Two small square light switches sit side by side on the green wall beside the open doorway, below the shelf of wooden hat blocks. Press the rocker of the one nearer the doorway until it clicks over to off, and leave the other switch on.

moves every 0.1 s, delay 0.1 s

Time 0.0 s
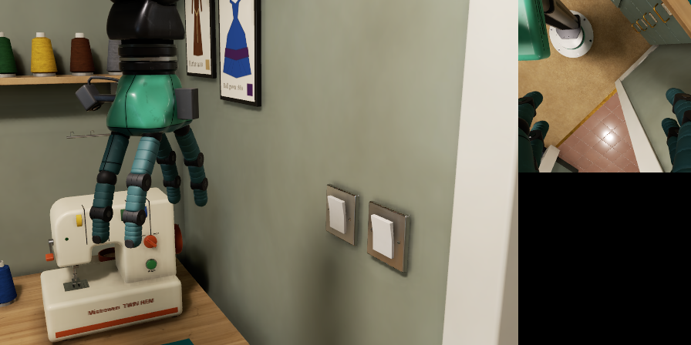C513 R471544388500600500534500594126t518426647i518574647m482574647r482426647e422478331

hold
Rt500508503i500496502m500496502r500504502
Rt500537510i500481507m500481507r500519507
Rt500568507i500458510m500458510r500542510
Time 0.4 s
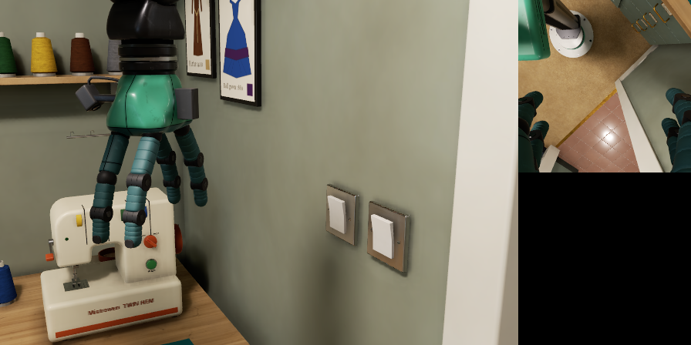C513 R471544388500600500534500594124t518432649i518572648m482572648r482428648e422478331

Rt500589489i500447507m500447507r500553507
Rt500575476i500453502m500453502r500547502
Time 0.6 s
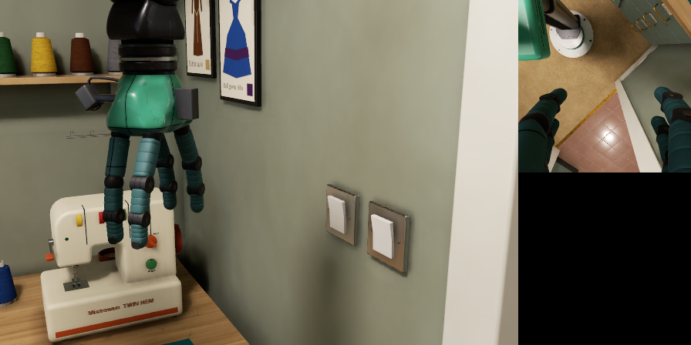C513 R471544388500600500534500594052t518479657i518547656m482547656r482453656e422478331

Rt500543479
Rt500518488i500491499m500491499r500509499
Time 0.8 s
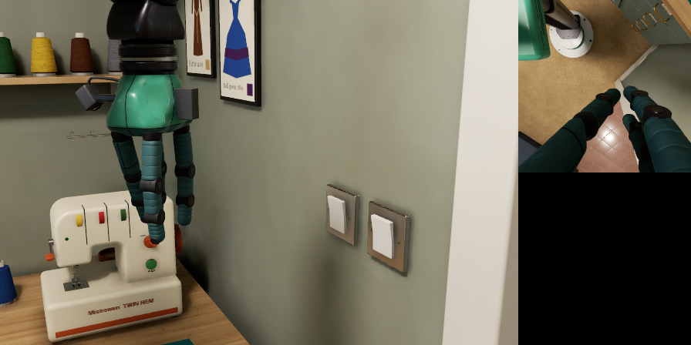C513 R471544388500600500534500594000t518521645i518530658m482518657r482482657e422478331

Rt499512491i500485498m500498499r500502499
Rt494504495i500471489m500496492r500504492
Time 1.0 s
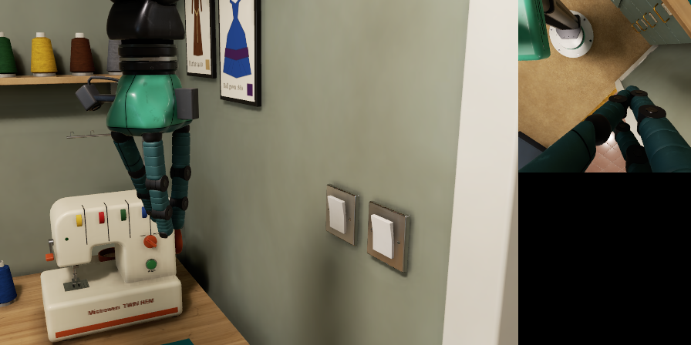C513 R471544388500600500534500594000t518522644i518532658m482512656r482488656e422478331

Rt488490500i500476473m500494475r500506475
Rt484479502i500480457m500501458r500499458
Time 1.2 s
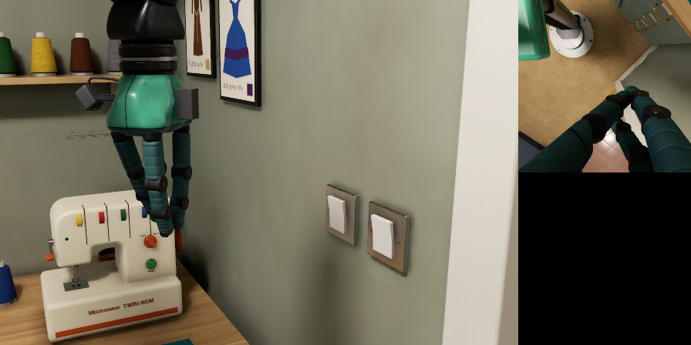C513 R471544388500600500534500594000t515519645i518526655m482507651r482493651e422478331

Rt488483501i500488459m500504464r500496464
Rt495490500i500500474m500502477r500498477
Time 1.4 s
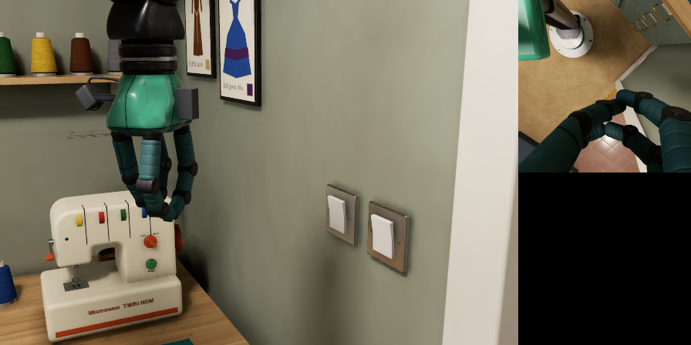C513 R471544388500600500534500594000t504506646i518508626m482507624r482493624e422478331

Rt498495500m500503494r500497494
Ri500502497m500503496r500497496
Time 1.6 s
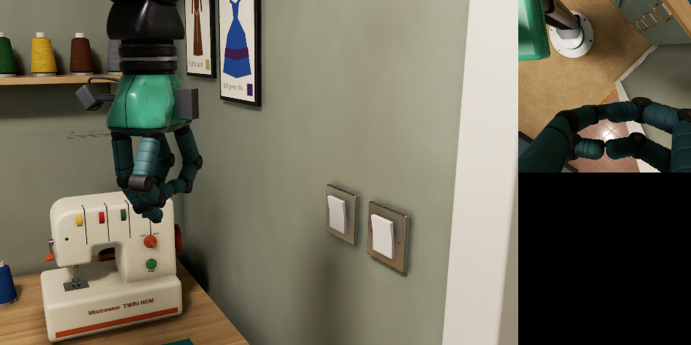C513 R471544388500600500534500594000t501501645i518511611m482509611r482491611e422478331

Ri500500498
R506503502500499498500t499500500m500501498r500499498
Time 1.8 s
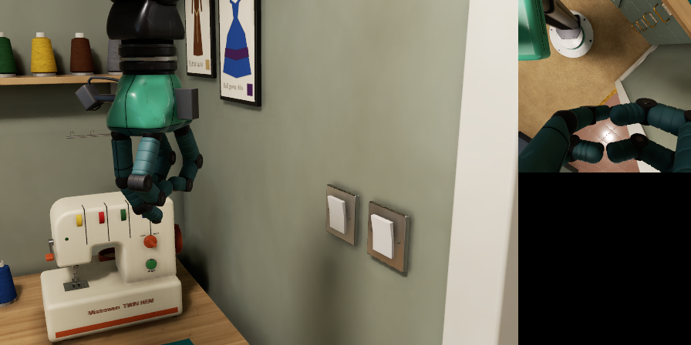C513 R471544388500600500534500594000t500499646i518512610m482511609r482489609e422478331

R516507506499498494500t500501500
R529513511498497489500t500502500
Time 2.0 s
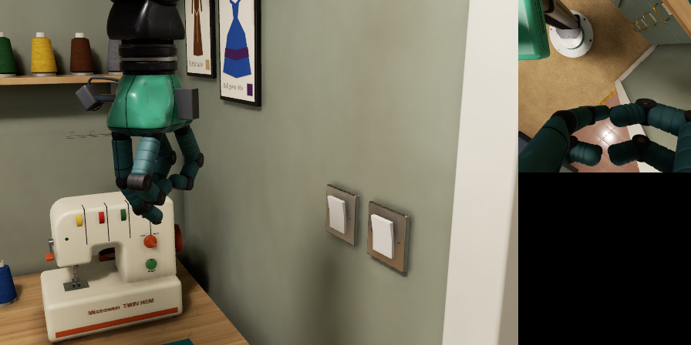C513 R473544388502600500533499594000t500498646i518512609m482511608r482489608e423478332

R540516515498496485500t500501501i500499499
R546518518498494483500t500501500
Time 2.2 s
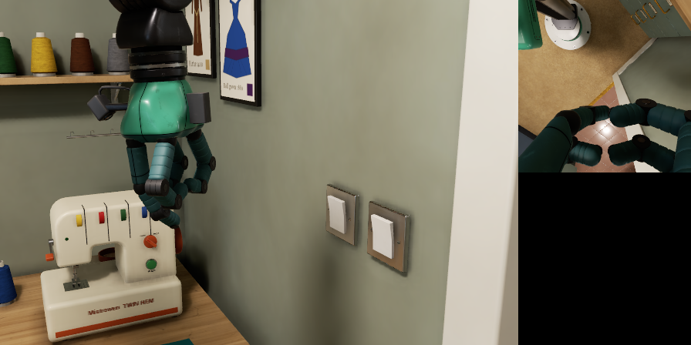C513 R480547391510599498531498595000t500500646i518512609m482511608r482489608e425479335

R547517520499492483500
R546515521499490482500
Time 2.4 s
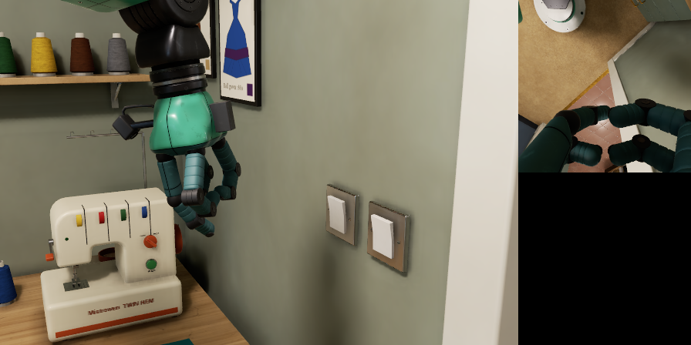C513 R490551395522598498526496596000t500500646i518511608m482511608r482489608e429481339

R544513522499490482500t500499500
R542512524499489483500
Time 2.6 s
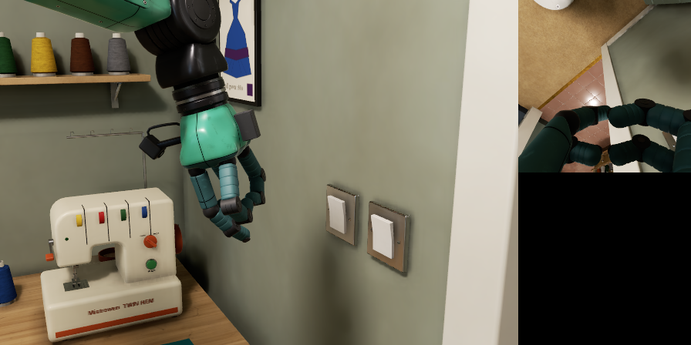C513 R499554399533594499519495598000t500501646i518511608m482511608r482489608e431483343

R540512525499488484500
R538511526499487484500
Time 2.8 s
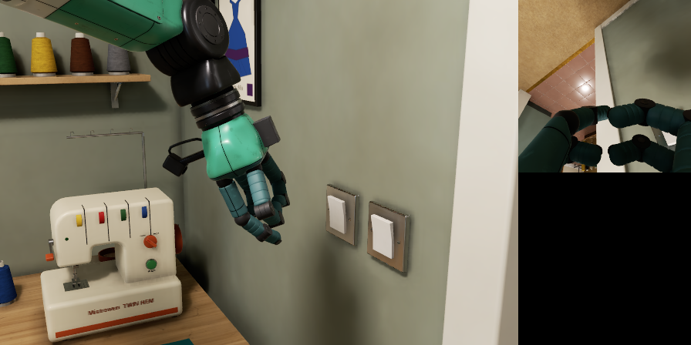C513 R508556404544590501511494599000t500500646i518511608m482511608r482489608e435485347

R534510526500486484500
R531509527500485485500
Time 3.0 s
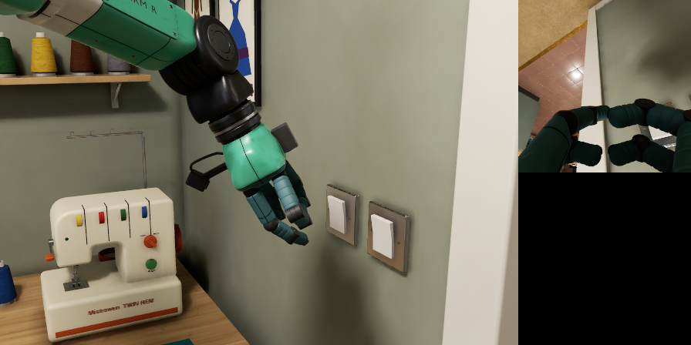C513 R516558409553585505501494600000t500500646i518511608m482511608r482489608e437487350

R529509527500485486500
R528509527500485487500
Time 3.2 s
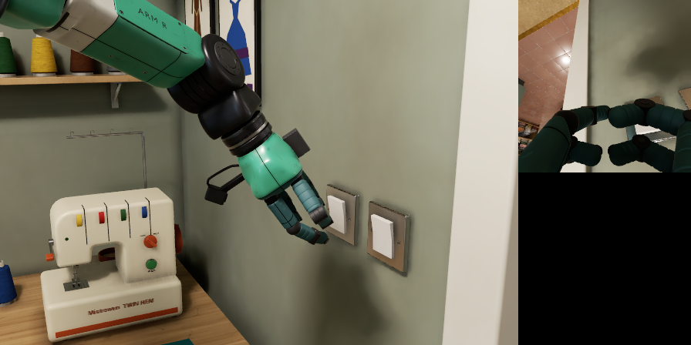C513 R522560415560579510490495599000t500500646i518511608m482511608r482489608e440489353

R526508526500484488500
R523506524500484489500
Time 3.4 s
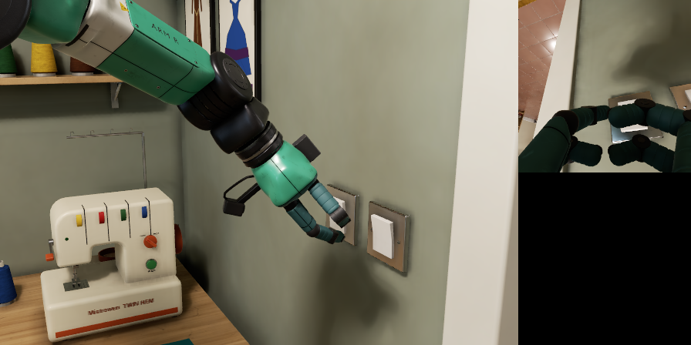C513 R528562420565574517479496598000t500500646i518511608m482511608r482489608e442491355

R520506521500485490500
R516505516500488492500
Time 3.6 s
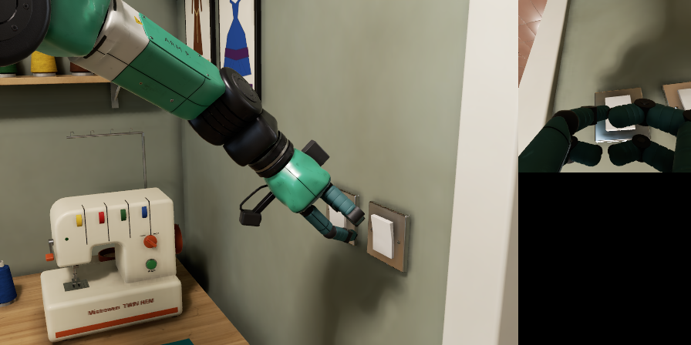C513 R533563425568569524468499595000t500500646i518511608m482511608r482489608e445493357

R512503510500491494500
R507501506500494496500
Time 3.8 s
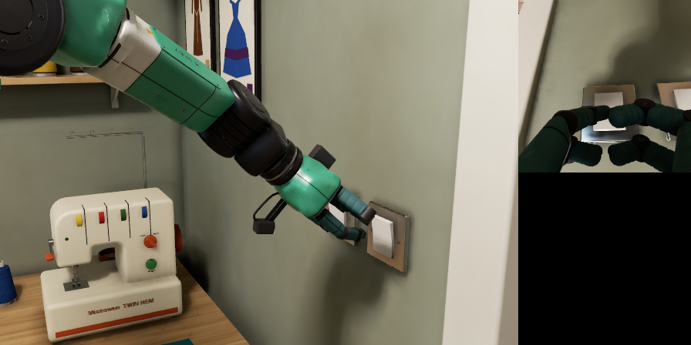C513 R536564429569566529461501592000t500500646i518511608m482511608r482489608e446494358

hold
hold
